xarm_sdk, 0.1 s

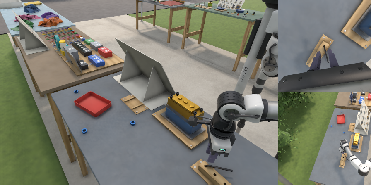R 651 34 99, -1 -3 -100, -71 -70 3, 24. Base. Camera 1080 206 639, -48 -66 -58, -81 59 0
arm.set_servo_cartesian([650.6, 33.6, 98.7, 178.4, -0.6, -45.3])
arm.set_gripper_position(188)
base.move(0.0, 0.0, 0.0)

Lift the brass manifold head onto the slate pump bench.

arm.set_servo_cartesian([650.7, 33.7, 105.5, 178.4, -0.6, -45.3])
